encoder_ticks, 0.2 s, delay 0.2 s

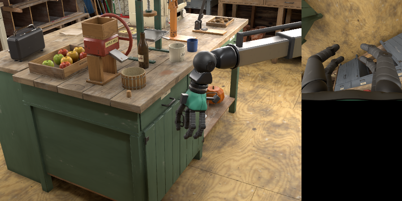R joints 35 149 194 -1 -76 -86, 768 -511 120, 19 -15 -97, 63 78 0, 51, tips 18 -38 147, 18 30 147, -18 30 147, -18 -30 147. Torso joints 889. Camera 1723 -76 775, -76 -46 -46, -50 87 -3
2449,149,194,2039,1180,1067,51,18,-38,147,18,30,147,-18,30,147,-18,-30,147,889

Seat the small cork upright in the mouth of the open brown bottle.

2512,141,186,1995,1236,1183,33,18,-27,147,18,27,147,-18,27,147,-18,-27,147,889
